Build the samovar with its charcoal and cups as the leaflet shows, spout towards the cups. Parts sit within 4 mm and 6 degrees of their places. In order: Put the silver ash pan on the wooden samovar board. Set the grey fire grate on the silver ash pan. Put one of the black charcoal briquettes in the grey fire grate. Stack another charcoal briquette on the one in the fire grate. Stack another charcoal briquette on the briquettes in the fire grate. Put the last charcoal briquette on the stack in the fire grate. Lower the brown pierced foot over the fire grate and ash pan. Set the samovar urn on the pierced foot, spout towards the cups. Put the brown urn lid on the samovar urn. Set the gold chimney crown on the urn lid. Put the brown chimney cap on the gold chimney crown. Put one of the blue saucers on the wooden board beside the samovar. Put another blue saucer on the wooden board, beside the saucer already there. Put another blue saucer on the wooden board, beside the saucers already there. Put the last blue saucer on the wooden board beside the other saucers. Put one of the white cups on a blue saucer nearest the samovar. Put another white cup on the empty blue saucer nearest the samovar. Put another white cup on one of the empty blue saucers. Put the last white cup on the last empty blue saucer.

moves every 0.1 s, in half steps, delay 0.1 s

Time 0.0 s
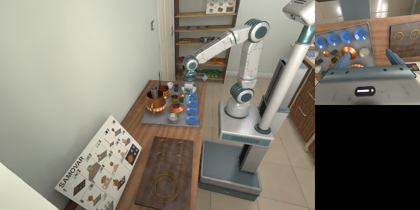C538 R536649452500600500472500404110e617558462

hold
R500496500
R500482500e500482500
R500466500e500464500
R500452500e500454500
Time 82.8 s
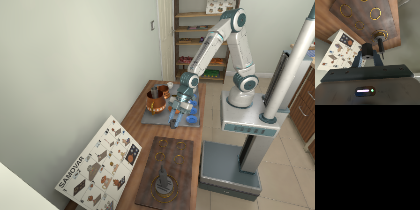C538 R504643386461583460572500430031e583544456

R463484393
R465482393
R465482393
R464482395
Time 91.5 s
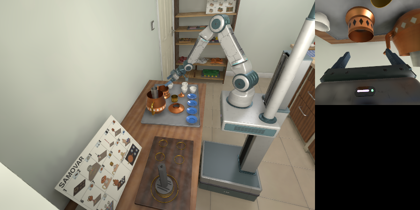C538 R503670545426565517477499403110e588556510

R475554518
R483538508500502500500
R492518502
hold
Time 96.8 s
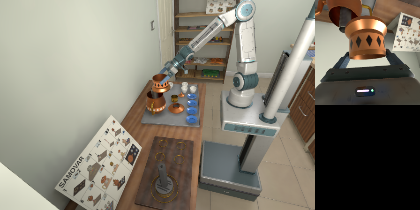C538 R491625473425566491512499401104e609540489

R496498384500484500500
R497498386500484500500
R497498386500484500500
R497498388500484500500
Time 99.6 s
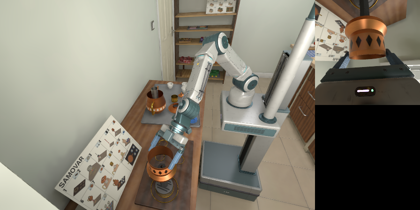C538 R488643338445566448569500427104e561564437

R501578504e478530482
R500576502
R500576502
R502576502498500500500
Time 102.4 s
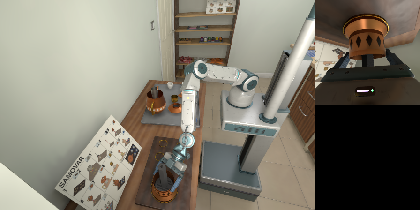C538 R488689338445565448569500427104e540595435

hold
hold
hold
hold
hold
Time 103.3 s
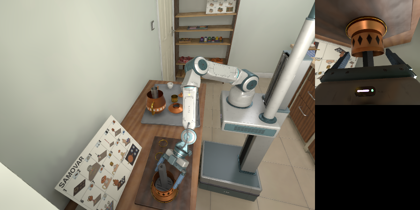C538 R492685343446566448568499427110e541591437

R528456586516514480500e567396506
R518464588518514478500e576402490
R511466583518516478500e562424501
R511468583517516476500e532452534
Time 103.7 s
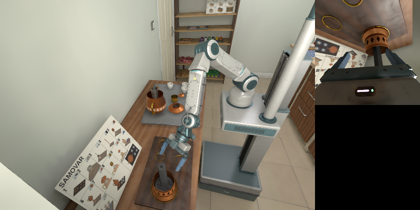C538 R497676360451578461561499421110e552572440

R514470587517516474500e516468556
R515468593517516472500e507478570
R520466596518518470460e502484577
R521462600518518468460e502488579
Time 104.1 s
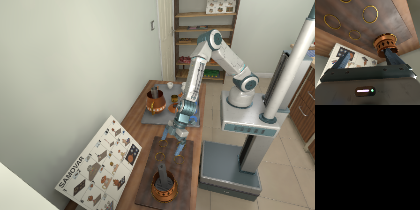C538 R500670378462590476551499414110e557563450

R521460602518518468466e507490574
R520460604516518468500
R518460607514518468500
R515460609510516471500
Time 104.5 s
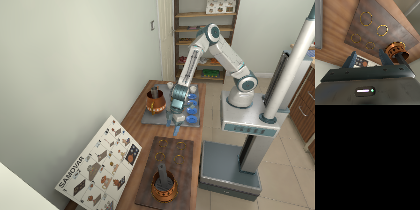C538 R504662399481598491539499408068e559560465

R509462611509516476500
R503464612506512480500e524488558
R499466613505510485500e529488559
R493468614e534486556
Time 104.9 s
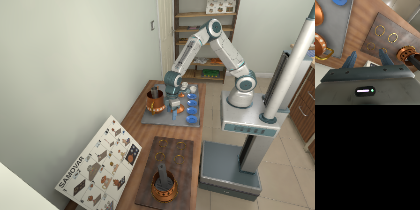C538 R505654422496600497530499405068e565557477

R488472611500504500500e540484553
R482476610499502506500e544486552
R478478611498500511500
R472482610495496517500
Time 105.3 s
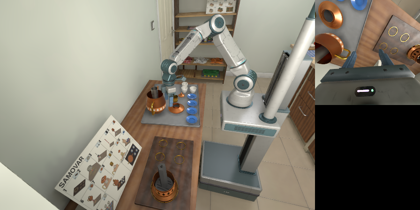C538 R502648445494600498528499404068e573554488

R468484609492492522500
R463486608491490526500
R461488606490490531500
R459490607491490533500e542518575
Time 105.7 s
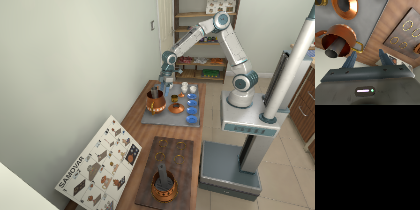C538 R495645468478597491533499406068e583553499

R459488607489490533500
R459488607486488532500
R460492600488488529500
R463508579491492524500
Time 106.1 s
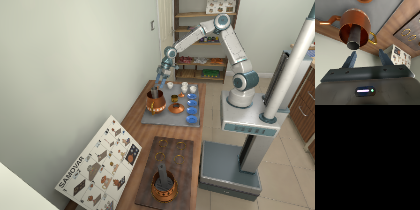C538 R487642490458589480541499409068e591558516

R468522554492496518500
R478530523
R487528505
R495518495
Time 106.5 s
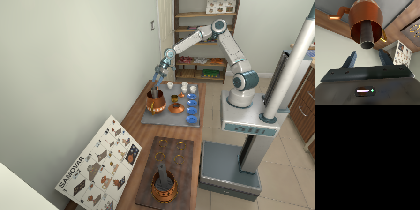C538 R481647499450583474544499410068e593568528

hold
R502500500
R502498500500498500500
R500500500
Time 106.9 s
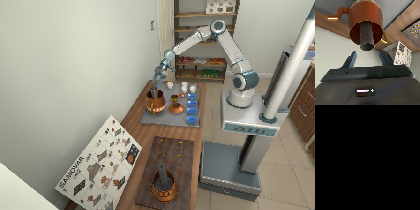C538 R481648499450583475544499410068e592569528

hold
R500500500
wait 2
R500504500
R493520497
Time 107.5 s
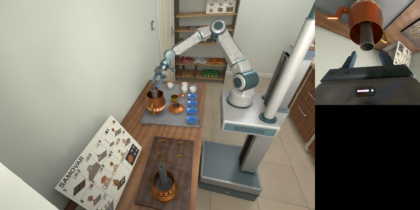C538 R481648499450583474545499411068e592569529

R488538492500502502500
R484552491
R484552493
R487544497
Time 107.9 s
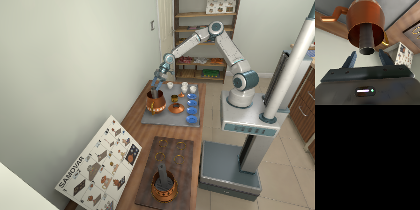C538 R479655497449582475544499410068e588571528

R491532496
R495518497
hold
R500500502
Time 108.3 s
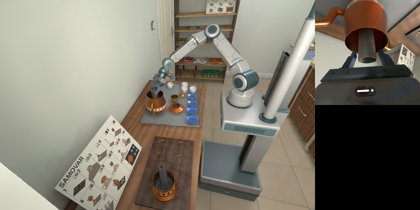C538 R477662496449582475544500410068e583574528

R502498502500500500460
R502500500500500500460
R500500500500500500460
R500500500500500500490
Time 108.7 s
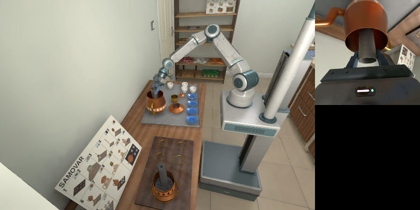C538 R477662497449582475544500410050e584574528

R500500500500500500490
R500500500500500500490
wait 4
R500480498
R499458496e514490499
R499428486
R502414473
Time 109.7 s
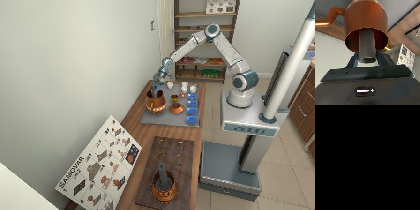C538 R476660496450583474544499410050e584573528

R505410446
R508424421
R508442402
R507456396
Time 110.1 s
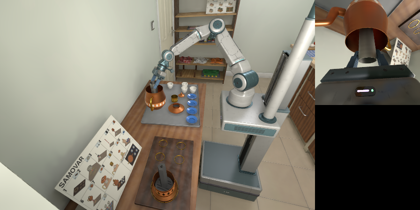C538 R477644486449583475544499410050e587564521

R506460394
R508460394500500500500e491464437
R508460394e491466437
R508460394e492470434
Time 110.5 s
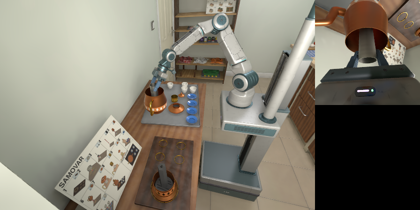C538 R478636464450583475544499410050e586555507

R509460396e494472434
R511460396e494476434
R508460394500502502500e493480436
R509460396e491484437
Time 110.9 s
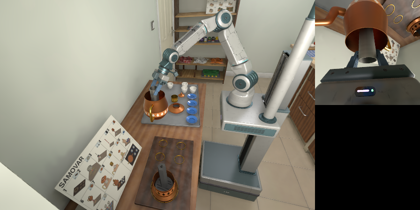C538 R480629442450583475544499410050e584550494

R508458394498500502500
R509460396
R509460396
R508460394498500500500
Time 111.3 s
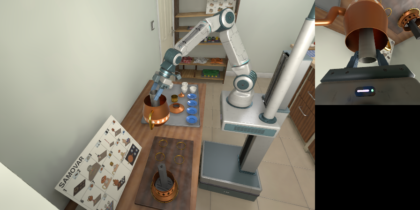C538 R481622420449583476542500409050e582547481

R508460394
R509460396
R509460396
R510458394e468516445
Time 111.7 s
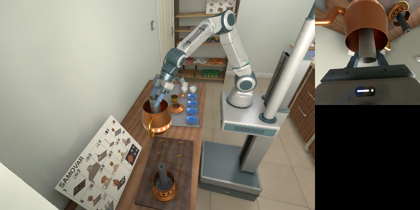C538 R483615398449583476542500409050e578547469

R508460394498500500500e466520444
R509460396e469522439
R509460396e470524433
R511460396498500502500e470528427
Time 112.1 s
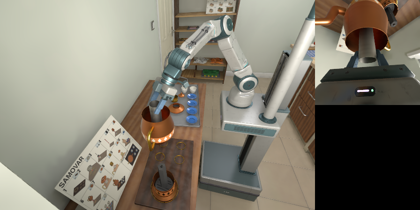C538 R484608376450583477542500409050e571551457

R508458394
R509460396
R507458398496500501500
R507464407
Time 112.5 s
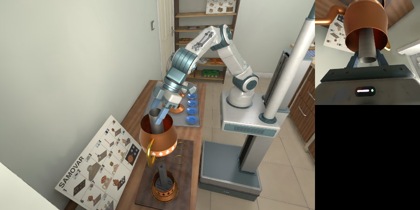C538 R485602354449583477542500409050e565559441

R506486429
R504512460498502502500
R501522487
R502518500
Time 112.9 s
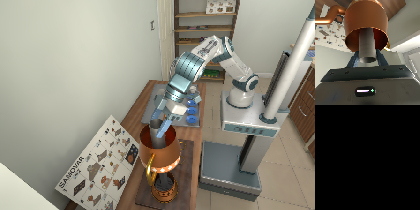C538 R487600338449583476541499409050e563567426

R505508503
hold
R503492504
hold
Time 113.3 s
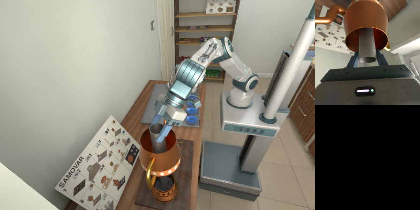C538 R487604338449583477541500409050e563567426

hold
hold
hold
hold
hold
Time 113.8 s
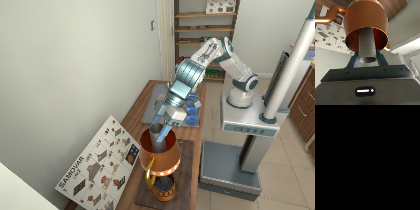C538 R486604338449583477541500409050e563567426

R505490503
hold
R503490504
hold
hold
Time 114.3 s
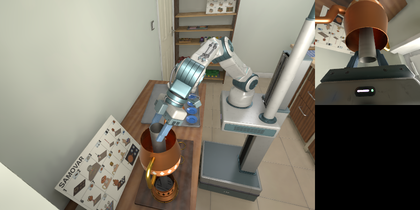C538 R486604338449583477541500409050e563567426

R505500503500494500500
R505508503500488502500
R505518503500490502500
R505524503
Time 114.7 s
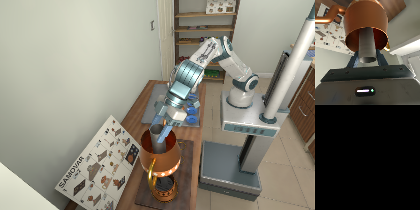C538 R487606338450582474546500411050e563566428

R504528501
R503530504
R503542504e487508507
R505554503e485510507
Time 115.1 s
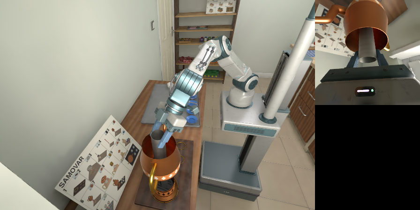C538 R487613338450582474546500411050e562566429

R504566501e487510505
R503568504e490508500
R505558503e491508498
R503544504e493506497
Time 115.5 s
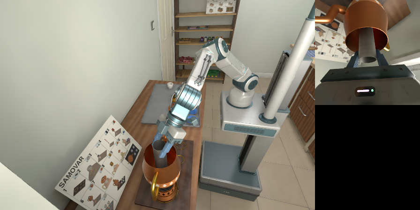C538 R487628338450582474546500411050e559568431

R505528503e495504497
R505518503e497504496
R503504504e500500498
R504496501e500500498
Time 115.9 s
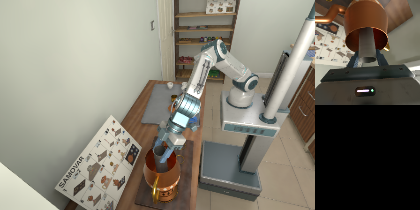C538 R487635338450583474546500411050e558570430

Re502496500
hold
hold
hold
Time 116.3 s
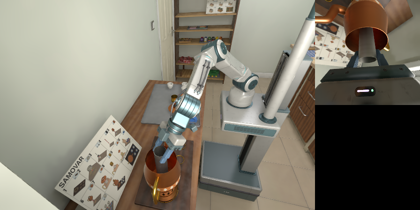C538 R487635338450583474546500411050e558570430

R503506504500498500500
R503518504
R501524504
R502514502
R502506502
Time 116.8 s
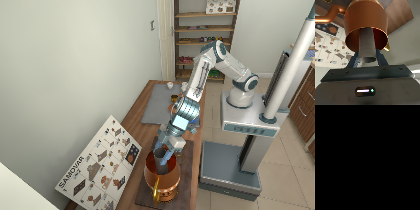C538 R487639338450583474547500412050e557571430

hold
hold
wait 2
R500500502500500500518
hold
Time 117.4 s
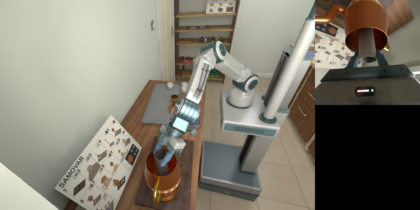C538 R487641338450583474547500412050e557571430

hold
hold
hold
hold
